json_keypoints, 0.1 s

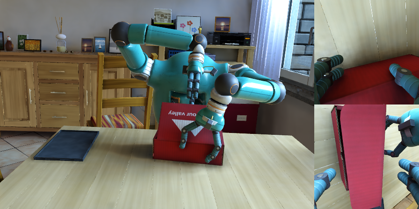R 488 32 185, 51 -2 -86, 86 2 51, 101, tips 0 -59 146, 12 59 146, -12 59 146. L 644 59 52, 2 -33 -94, -15 -93 33, 74, tips 0 46 146, 12 -45 146, -12 -45 146. Base. Camera 1553 61 422, -96 -14 -24, -15 99 3
{"right": {"points": [426.4, 34.1, 287.7, 435.4, 30.4, 153.6, 539.8, 33.1, 215.4], "thumb": [0.0, -59.3, 145.7], "index": [11.5, 59.2, 146.3], "middle": [-11.5, 59.0, 146.2]}, "left": {"points": [641.4, 99.2, 165.2, 636.9, 15.2, 67.5, 650.6, 103.2, 36.7], "thumb": [0.0, 46.2, 145.6], "index": [11.5, -45.3, 146.2], "middle": [-11.5, -45.1, 146.5]}, "base": [0.0, 0.0, 0.000]}

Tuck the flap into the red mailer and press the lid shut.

{"right": {"points": [422.4, 33.4, 296.3, 446.3, 30.9, 168.6, 529.7, 32.7, 223.0], "thumb": [0.0, -48.3, 145.7], "index": [11.5, 46.1, 146.3], "middle": [-11.5, 46.0, 146.2]}, "left": {"points": [641.2, 99.2, 165.1, 636.8, 15.1, 67.4, 650.6, 103.4, 36.6], "index": [11.5, -45.2, 146.3], "middle": [-11.5, -45.2, 146.2]}, "base": [-0.1, -0.1, 0.000]}
